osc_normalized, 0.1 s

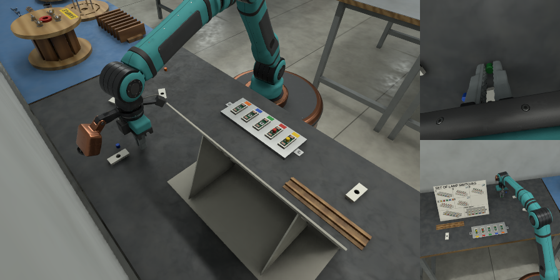R 877 303 26, 0 0 -100, -16 99 0, 11. Base. Camera 987 883 636, -35 -57 -74, -84 54 -1

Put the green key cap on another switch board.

[-0.080, -0.001, 0.076, 0.000, 0.000, 0.000, 0.85, 0.000, 0.000, 0.000]
